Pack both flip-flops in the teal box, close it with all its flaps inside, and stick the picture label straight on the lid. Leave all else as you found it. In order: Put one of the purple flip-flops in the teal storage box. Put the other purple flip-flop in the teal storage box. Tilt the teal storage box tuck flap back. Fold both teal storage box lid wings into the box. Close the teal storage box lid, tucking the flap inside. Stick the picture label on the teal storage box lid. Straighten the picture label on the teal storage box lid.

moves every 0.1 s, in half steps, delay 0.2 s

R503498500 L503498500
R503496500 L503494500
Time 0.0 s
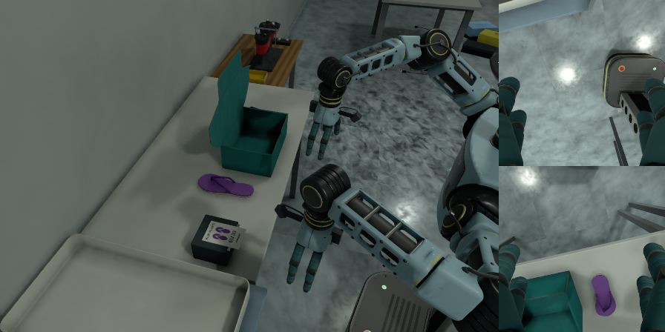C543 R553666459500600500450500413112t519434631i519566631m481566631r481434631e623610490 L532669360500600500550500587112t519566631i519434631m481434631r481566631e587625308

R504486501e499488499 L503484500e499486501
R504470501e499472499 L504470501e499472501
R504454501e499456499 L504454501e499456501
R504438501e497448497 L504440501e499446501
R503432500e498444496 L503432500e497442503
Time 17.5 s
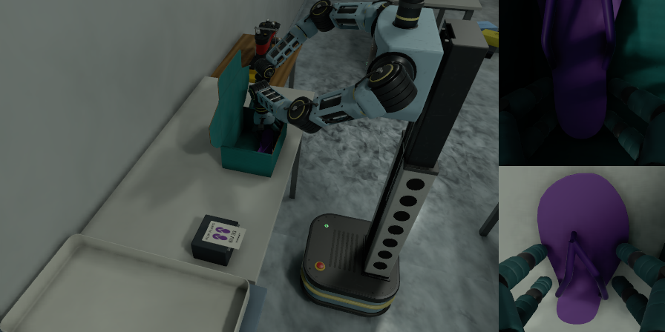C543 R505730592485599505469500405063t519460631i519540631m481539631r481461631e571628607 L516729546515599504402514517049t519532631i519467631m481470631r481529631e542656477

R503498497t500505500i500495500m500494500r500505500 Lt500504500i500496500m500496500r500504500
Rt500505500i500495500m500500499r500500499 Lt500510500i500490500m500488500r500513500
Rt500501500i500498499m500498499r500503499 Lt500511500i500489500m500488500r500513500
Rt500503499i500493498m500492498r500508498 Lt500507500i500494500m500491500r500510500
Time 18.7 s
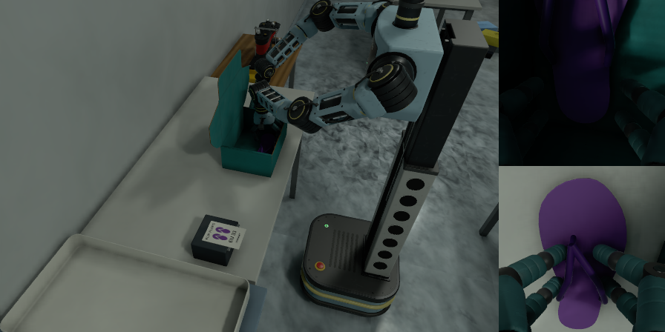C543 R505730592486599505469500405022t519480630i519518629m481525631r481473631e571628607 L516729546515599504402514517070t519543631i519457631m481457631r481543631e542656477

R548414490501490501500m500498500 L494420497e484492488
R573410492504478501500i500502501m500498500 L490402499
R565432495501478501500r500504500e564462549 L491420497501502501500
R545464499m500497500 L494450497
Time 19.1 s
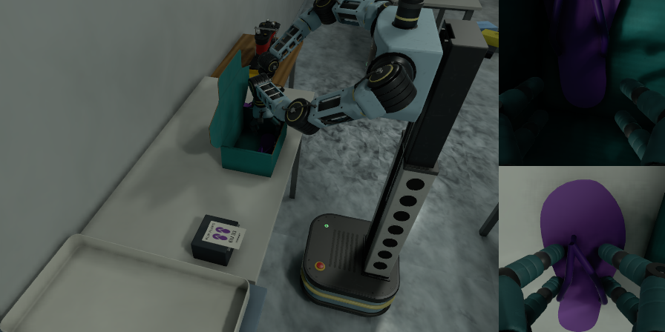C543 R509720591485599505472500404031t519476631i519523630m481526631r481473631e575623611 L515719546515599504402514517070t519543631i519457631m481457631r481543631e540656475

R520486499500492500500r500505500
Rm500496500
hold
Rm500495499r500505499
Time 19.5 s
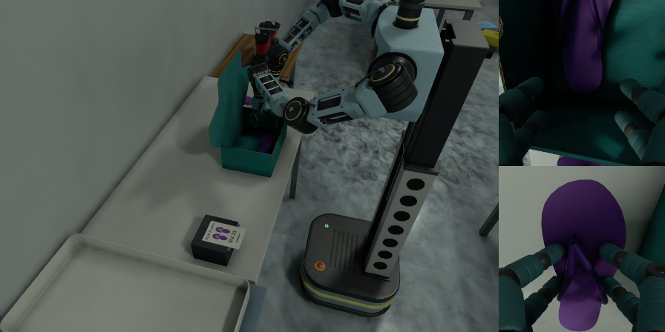C543 R516714591483599504481501402032t519476631i519524631m481527632r481474632e583618617 L514711546515599505403514518070t519543631i519457631m481457631r481543631e538654473

R504496498m500494499 L501496496
R545474496504474501500r500506499e543494524 L489446473511510500500
R602440494509436503500m500494499e606484550 L473376441528526499500
R621418482511414505500e629478555 L460336405541536497500
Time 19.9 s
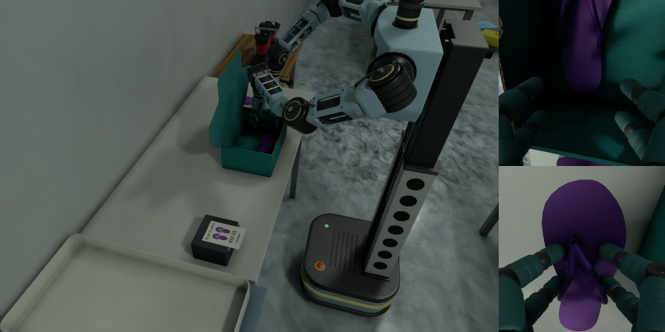C543 R517714591484599504481501402032t519476631i519524631m481526632r481474632e583618617 L514711546515599505403514518070t519543631i519457631m481457631r481543631e538654473

R604412468511412505500m500493498r500506498 L458336381548538496500
R565418451511418505500 L456356371549532491500
R526424440510422504500r500507498 L451370369549522486500e477482366
R496432428510424504500 L444378370552512480500
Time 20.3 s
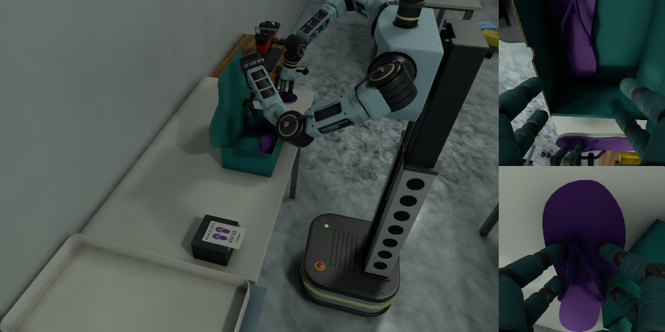C543 R533702589479598502523507403032t519476631i519524631m481525631r481475632e600615625 L508688533518596523407509537070t519543631i519457631m481457631r481543631e532655457

R473438417510424504500e453470486 L439378372554504477500
R455450405510426504500m500494499e419468473 L434380375561496475500e504474391
R434460395510426504500e394468458 L431382378567488475500e511478401
R416478385510428504500m500493499r500507498e375478440 L427390385569480477500e517486417
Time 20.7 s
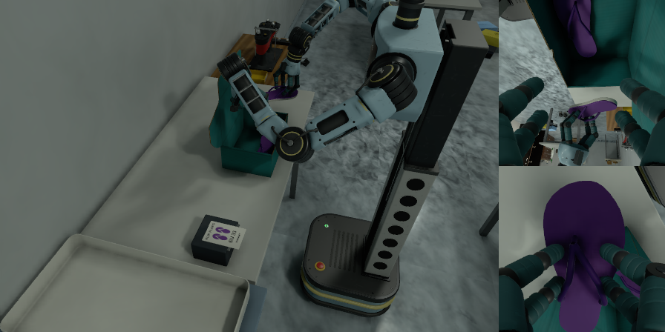C543 R532692578477597498560513421032t519476631i519524631m481525631r481475631e601612625 L499669514529583547411506545070t519543631i519457631m481457631r481543631e530653436

R400494379507430504500e366490424 L423398395570474478500e521498440
R394512379507434504500r500507498 L431414413563474482500e520506461
R393526383506440505500 L443432432556476487500
R405530400506450505500 L462454456538484492500
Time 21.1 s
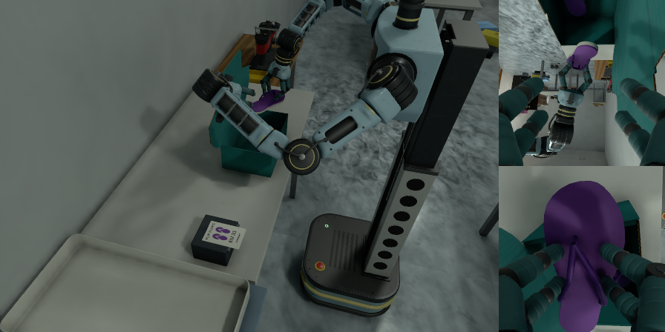C543 R519689560477597495585517451032t519476631i519524631m481524631r481475631e583607617 L488651497531557576407502537070t519543631i519457631m481457631r481543631e532650422

R422528419503462506500 L479474475523490496500
R450520448502476504500m500494498r500507499
R474512473 L500494497504498498500
hold
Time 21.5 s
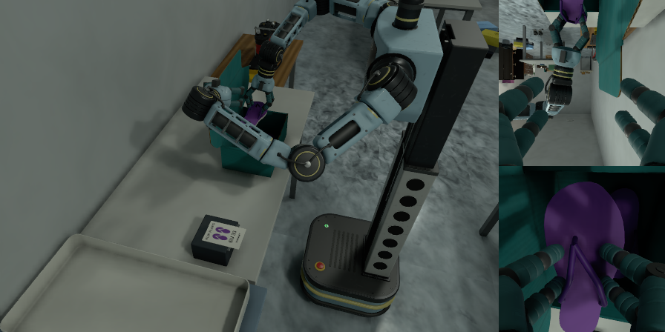C543 R504693544478597492595520476032t519476631i519524631m481524631r481476631e566610602 L481644490526538589404500529070t519543631i519457631m481457631r481543631e534651419

L503498503
hold
Rm500495499
hold
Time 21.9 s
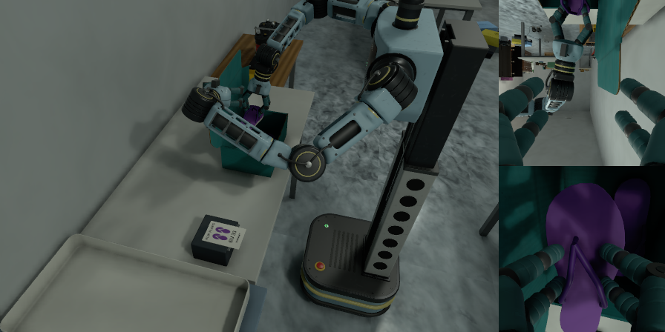C543 R501694542477597491596521480032t519476631i519524631m481523631r481476631e563612599 L481643490526537589404500528070t519543631i519457631m481457631r481543631e535652419

Rr500505498
hold
R504498504m500496499 L506498505
R503498506r500505499
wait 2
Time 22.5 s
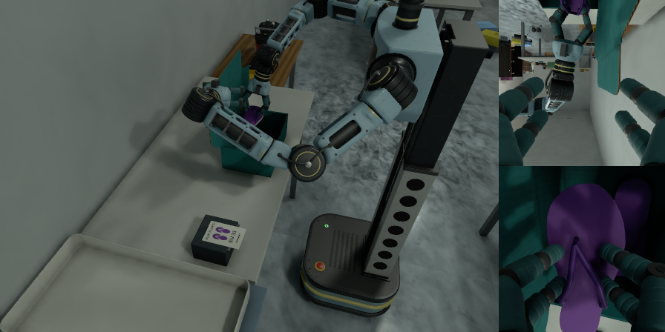C543 R501694542477597491596521479032t519476631i519524631m481523631r481477631e563612599 L481643490526537589404500528070t519543631i519457631m481457631r481543631e535652419

hold
Rr500504499
Rm500496500
R503502500
R500518500503500500500m500497500
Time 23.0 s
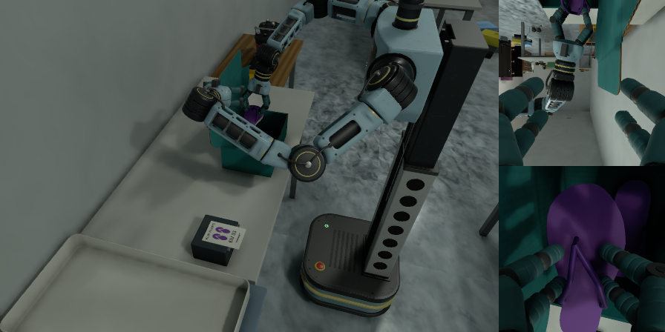C543 R501694542477597491596521479032t519476631i519524631m481524631r481476631e563612599 L481643490526537589404500528070t519543631i519457631m481457631r481543631e535652419

R497540500507500498500
R493570499513502498500r500504500
R490594499517502497500r500503500
R490606499516502498500
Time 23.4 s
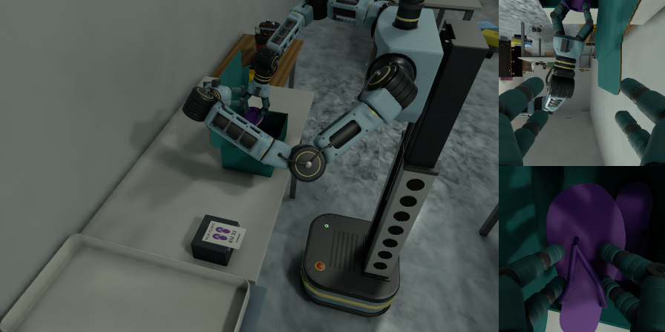C543 R501698542477597493596521480032t519476631i519524631m481524631r481476631e562613598 L481643490526537589404500528070t519543631i519457631m481457631r481543631e535652419

R492606500511502500500
R494594500e485552458
R497580503m500497499
R499562501501500501500
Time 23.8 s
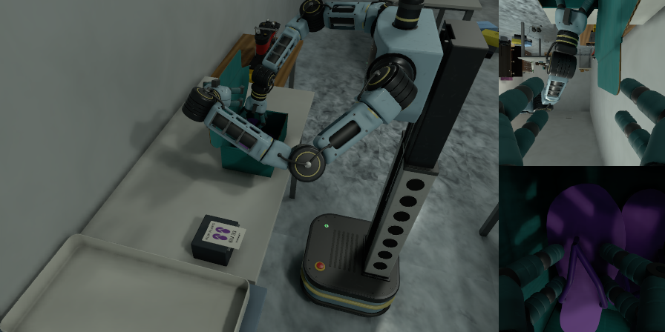C543 R499714542479598501596521480032t519476631i519524631m481524631r481476631e558622590 L481643490526537589404500528070t519543631i519457631m481457631r481543631e535652419

R501548501r500503499
R501530501m500497499
hold
hold
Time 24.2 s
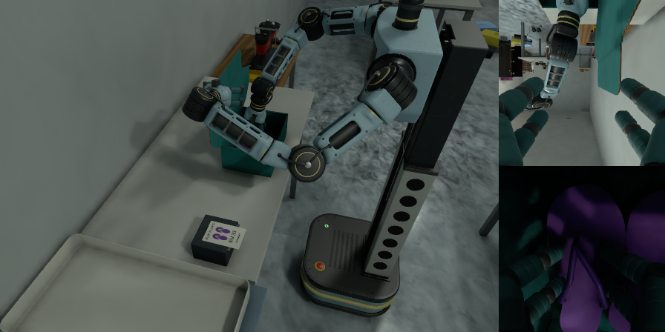C543 R498725543479598502596521480032t519476631i519524631m481524631r481476631e557628586 L481643490526537589404500528070t519543631i519457631m481457631r481543631e535652419

Rr500503499
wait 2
Rt500488500i500512500m500511499r500490499 Lt500488500i500511500m500512500r500488500
Rt500486500i500514500m500515499r500485499
Rm500517499r500484499 Lt500488500i500511500m500512500r500488500
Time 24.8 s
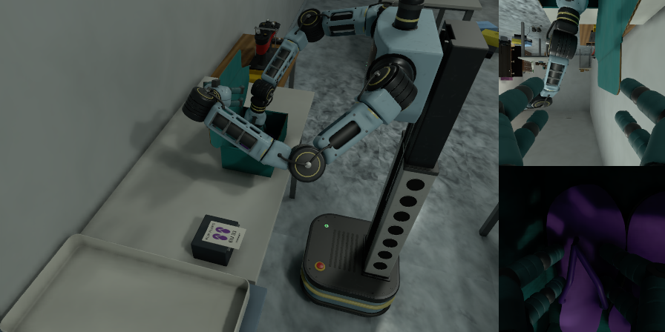C543 R498726543479598502596521480032t519476631i519524631m481524631r481476631e557629585 L481643490526537589404500528070t519543631i519457631m481457631r481543631e534652419

Rt500494500m500509500r500491500 Lt500495500i500511500m500510500r500490500
Rm500503501r500497501 Lt500495500i500505500m500505500r500495500
Lt500495500i500506500m500505500r500495500
Lt500497500i500504499m500504499r500496499
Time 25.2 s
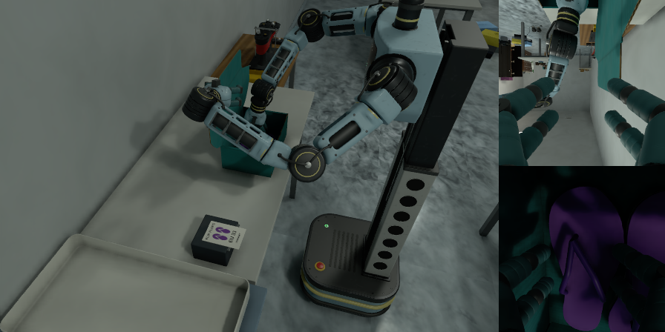C543 R498726543479598502596521480058t519463631i519537631m481539630r481462630e557629585 L481643490526537589404500528046t519531631i519468632m481469631r481531631e534652419

Rm500499500 Lt500494499i500510498m500510498r500490498
R506490505 L496500507t500498500i500504499m500503500r500497500
R512474511 L485502516t500500501i500499500m500499500r500501500
R516456518 L470504526t500502501m500496501r500504501
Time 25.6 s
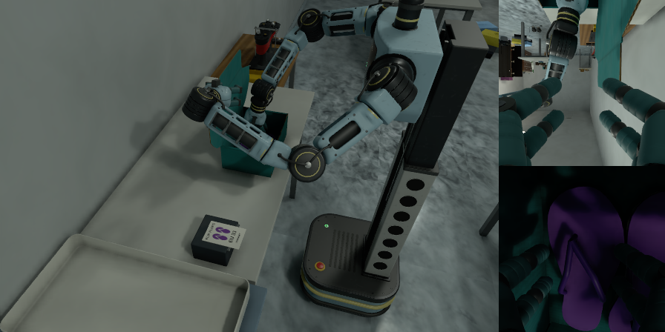C543 R498726543479598502596521480059t519462631i519538631m481539631r481462631e557629585 L481643490526537589404500528035t519526631i519474631m481475631r481525631e534652419

R520440519 L453506538
R525422518 L448506541499500501500i500499500
R529400516 L452508540
R528380529494502497500 L466506531
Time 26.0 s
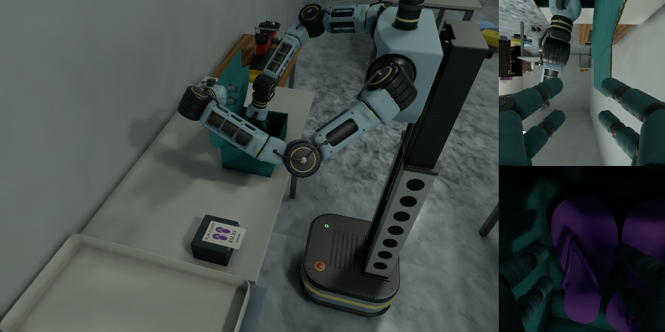C543 R500721545478598502596522480059t519462631i519538631m481538631r481462631e558625589 L477644493526537589404500528035t519526632i519474631m481475631r481525631e531650423

R526366554484502496500e558428582 L481502518e485480525
R525360578474502495500e581436598 Le493488516
R530358594469502495500
R531356601464500494500
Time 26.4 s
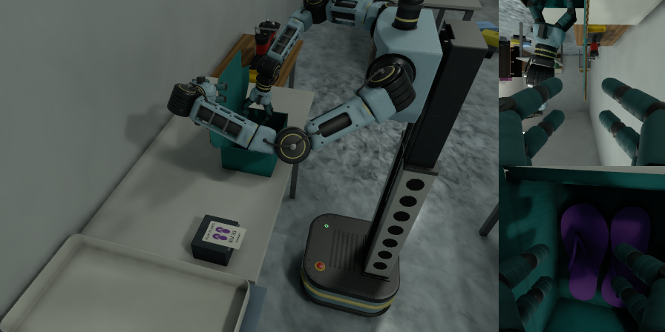C543 R503704549479598499596521479060t519462631i519538631m481538631r481462631e563615599 L470645498527537589404500529036t519526632i519474631m481474631r481526631e527645430

R532358604463500493500
R522362611462500494500
R507372621459502494500
R484398628459502494500 L503498500
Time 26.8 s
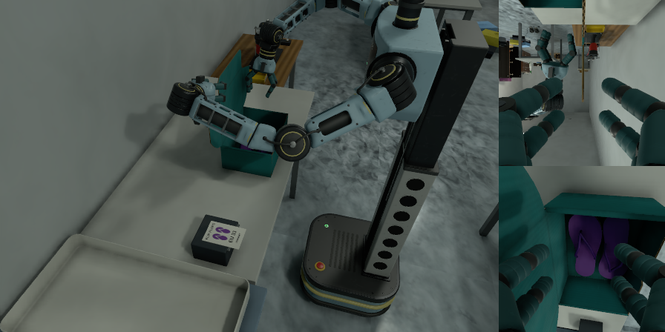C543 R508681564481597482596514475060t519462631i519538631m481538631r481462631e580608615 L469645499526538589404500528036t519526632i519474631m481474631r481526631e527645431

R459432629462502494500
R444464615467500494500
R443490592476500497500
R455500562484500499500 L501500499
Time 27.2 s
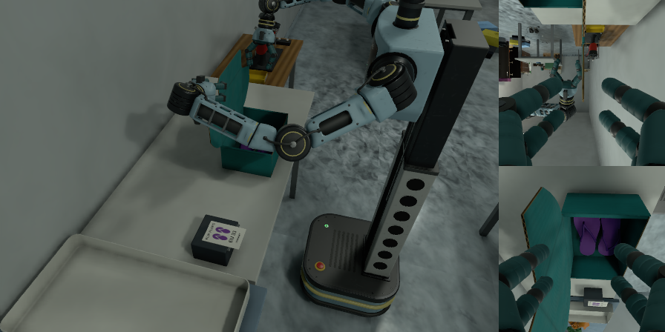C543 R506664583484591462596505472060t519462631i519538631m481538631r481462631e590608620 L470645499526538589404500528036t519526632i519474631m481474631r481526631e527645431

R474502533492502500500
hold
hold
hold
